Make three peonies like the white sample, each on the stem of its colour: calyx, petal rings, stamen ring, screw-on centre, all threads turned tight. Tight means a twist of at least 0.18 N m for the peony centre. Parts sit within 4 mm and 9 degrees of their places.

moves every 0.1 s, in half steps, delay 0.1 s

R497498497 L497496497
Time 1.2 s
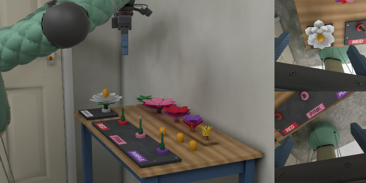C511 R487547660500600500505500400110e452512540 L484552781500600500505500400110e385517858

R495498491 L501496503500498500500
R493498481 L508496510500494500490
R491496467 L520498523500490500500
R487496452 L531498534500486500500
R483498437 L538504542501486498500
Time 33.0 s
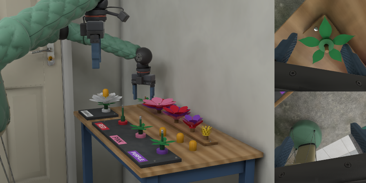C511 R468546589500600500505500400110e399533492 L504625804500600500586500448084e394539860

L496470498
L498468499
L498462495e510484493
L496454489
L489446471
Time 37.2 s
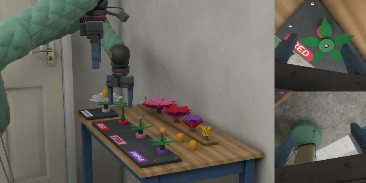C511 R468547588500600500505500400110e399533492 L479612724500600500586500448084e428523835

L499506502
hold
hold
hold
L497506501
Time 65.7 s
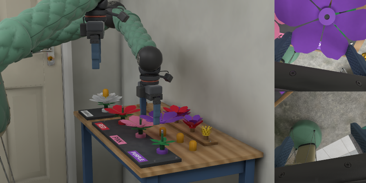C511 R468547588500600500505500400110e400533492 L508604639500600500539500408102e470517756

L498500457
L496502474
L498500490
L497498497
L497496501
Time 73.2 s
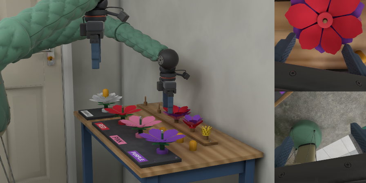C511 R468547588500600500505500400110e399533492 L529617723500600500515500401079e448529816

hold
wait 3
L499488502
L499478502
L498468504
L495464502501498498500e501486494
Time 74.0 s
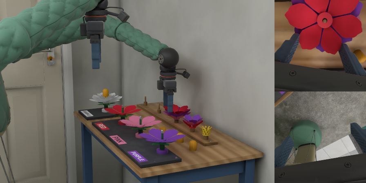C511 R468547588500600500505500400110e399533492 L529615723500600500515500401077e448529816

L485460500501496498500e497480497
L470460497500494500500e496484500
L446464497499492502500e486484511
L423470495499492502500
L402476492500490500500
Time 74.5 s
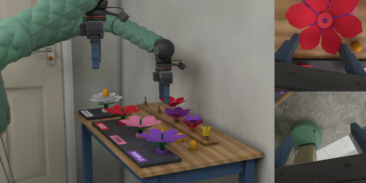C511 R468547588500600500505500400110e399533492 L521605723500600500520500402077e442522820

L389482493500490500500e471490529
L385488491501490503500e472488527
L387492492501490503500e474490523
L391496492499488502500e475492521
L396498492499488502500
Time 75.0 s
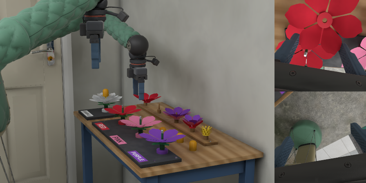C511 R468546588500600500505500400110e399533492 L495602720500600501528501404077e434518827

L408500493499490502500
L425502496499490502500
L448504498499490502500
L468504498501492503500
L483502499
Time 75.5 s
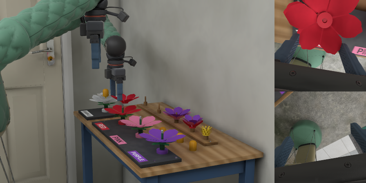C511 R468546588500600500505500400110e399533492 L474603719500600500537500407077e428518832

hold
hold
hold
L498500504499500497500e504498495
L499504502501500494500
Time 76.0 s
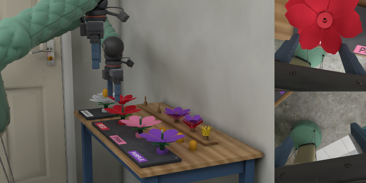C511 R468546588500600500505500400110e399533492 L472603718499600501539501408077e428517832

L497508501502500492500
L497510501
L499508502
L499508502
L497508501
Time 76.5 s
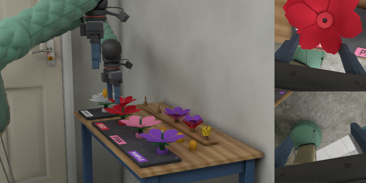C511 R468547588500600500505500400110e399533492 L472606718503600501539500408077e429518832

L497508501
L497510501
L497510501
L498506504
L498502504
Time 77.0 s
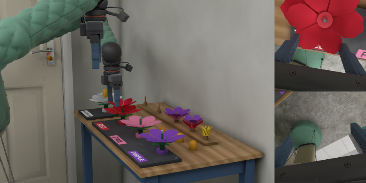C511 R468547588500600500505500400110e399533492 L472609718503600502539500408077e430519832

hold
L497498501
hold
L497502501499500502500
L499510502497500505500
L499514502497500505500
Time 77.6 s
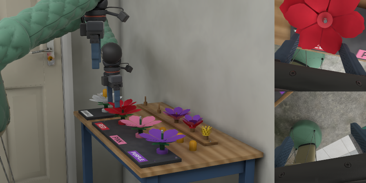C511 R468547588500600500505500400110e399533492 L472610718502600501539500408077e430520832

L499516502498500504500
L497512501499500502510
L497506501500500500508
hold
hold
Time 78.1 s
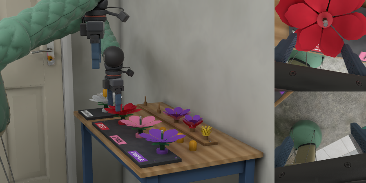C511 R468547588500600500505500400110e399533492 L472613718499600500539501408085e431522832

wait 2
L497488501
L499480502e503492495
L513478501500496500500e504486491
L526482501500492500505e510494487
L546486501500488500500e516498483
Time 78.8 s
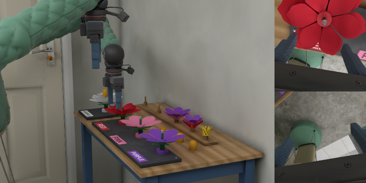C511 R468546588500600500505500400110e399533492 L473610718499600500540501408085e431520831

L564490501500486500500
L581494502501484498500
L592496501499484497500
L598496501499484497500e539508463
L600498502501484498500e542506457
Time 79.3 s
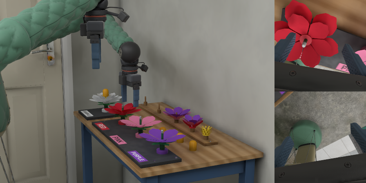C511 R468547588500600500505500400110e399533492 L495609718499600500553500415090e438520825

L600500502501484498500e543508454
L598502501498484499500e543514454
L595504500499484497500
L583508501501484498500
L572512502501484498500
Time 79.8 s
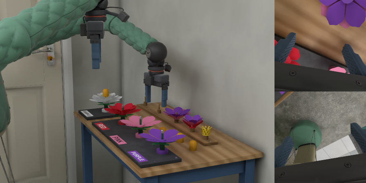C511 R468547588500600500505500400110e399533492 L519609718499600500564500423090e445522816

L552512502499484497500e529516465
L532516502499486497500
L517512501501490498500
L506508501
hold
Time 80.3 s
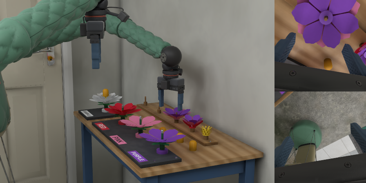C511 R468547588500600500505500400110e399533492 L532614718500600500573500432090e451525810

hold
hold
L499508502498500499500
L499520502
L498524504
L497518501
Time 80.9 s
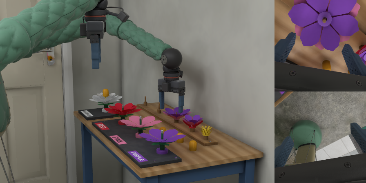C511 R468547588500600500505500400110e399533492 L533617718500600500574500432090e451527810

L497508501
L497500501
L498498504500500500476
hold
hold
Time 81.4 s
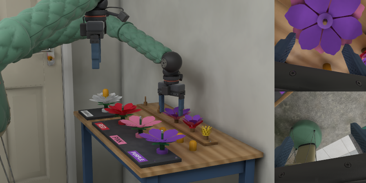C511 R468547588500600500505500400110e399533492 L532619718500600500574500432090e452528809

hold
hold
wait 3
L497488501
L497478501
L497468501
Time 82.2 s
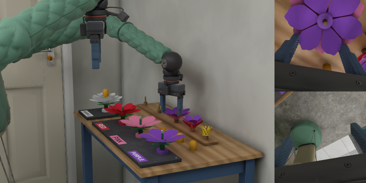C511 R468547588500600500505500400110e399533492 L532619718500600500574500432077e452528810

L498464499e505490489
L496460489500502500500e508486482
L492460474500506500500e511486476
L485462451500510500500e519486464
L480464429500512500500
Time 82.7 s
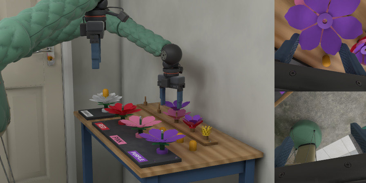C511 R468547588500600500505500400110e399533492 L532610715500600500572500431077e451523808

L476472410500512500500
L472480399499512502500e538498432
L472484394499512502500e540496424
L470486394500512500500e539498419
L471490396500512500500e538502418
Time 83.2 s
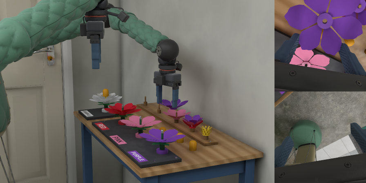C511 R468547588500600500505500400110e399533492 L526604691499600500564501423077e458519794

L471492392499514502500e537508414
L472492394499514502500e534506412
L472496394499512502500e533510409
L472496394500512500500e530514410
L471496392498512499500e528514405
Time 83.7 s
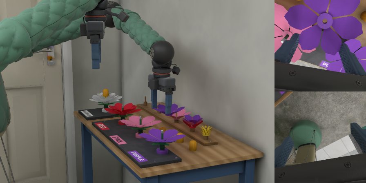C511 R468547588500600500505500400110e400533492 L519602662498600501555502416077e466517773

L473496400498512499500e525516408
L474498404499514502500e520514408
L477500421499514502500
L483498437500512500500
L489500457500510500500
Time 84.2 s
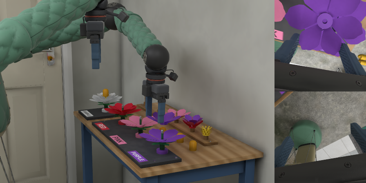C511 R468547588500600500505500400110e400533492 L512603634497600501543502410077e471519749

L492502474498508499500
L494502489
hold
hold
hold
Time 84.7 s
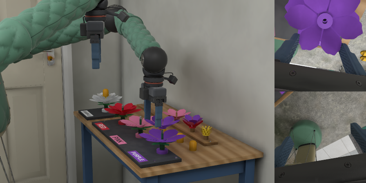C511 R468547588500600500505500400110e400533492 L510603629497600501539502408077e472520746

L497500501
L497504501
L497506501
L497506503
L497508503
L499508502
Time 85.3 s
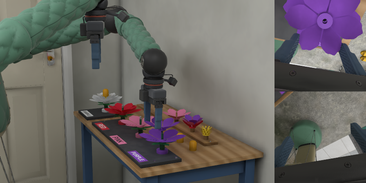C511 R468547588500600500505500400110e400533492 L510605628497600501539502408077e472521746

L499508502
L497508501
L497508501
L497506501
L498506504
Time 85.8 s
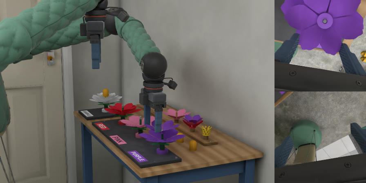C511 R468547588500600500505500400110e400533492 L510608628497600501539502408077e472523745

hold
hold
L497496501
hold
L497500501499500502500
L499508502497500507500e506520487
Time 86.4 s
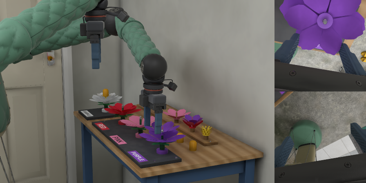C511 R468547588500600500505500400110e400533492 L510609629497600501539502408077e473523745

L499514502497500507500e508528488
L499516502e508528488
L497512501500500500510
L497502501500500500508
hold
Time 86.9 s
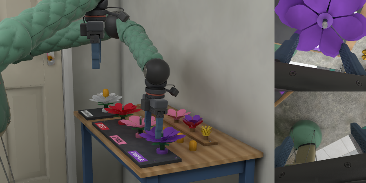C511 R468547588500600500505500400110e400533492 L510613628493600499539502408087e473527745

hold
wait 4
L497494503
L497490503
L499484502
L498482504
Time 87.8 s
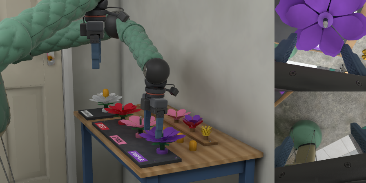C511 R468547588500600500505500400110e400533492 L510613629493600499539502408085e473526746

L500480513
L504480530500500500505
L508484550501500498500
L511488567501498498500e493496543
L514490584e491500558
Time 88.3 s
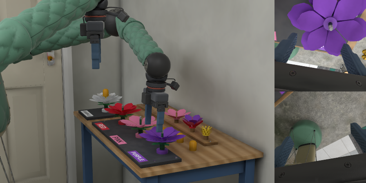C511 R468547588500600500505500400110e400533492 L512608636494600500539502408090e472523754

L518492594499498497500e489504567
L519494601e486506573
L520496606501498498500e484508572
L520498606501498498500e483510571
L520500604e480508568
